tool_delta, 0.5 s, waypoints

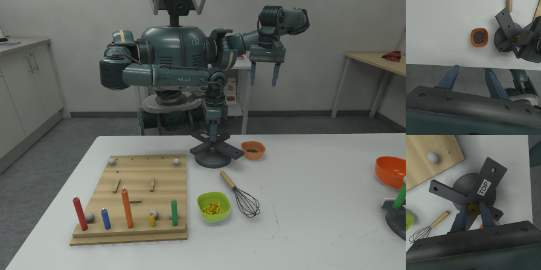R 44 421 770, 0 100 -1, 12 0 99, 28. L 216 245 849, 0 100 0, -99 0 13, 64. Base. Camera 1265, 1 48 88, 100 -1 0

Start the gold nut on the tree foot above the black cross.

R500500503500500522487 L500500499 B499500500
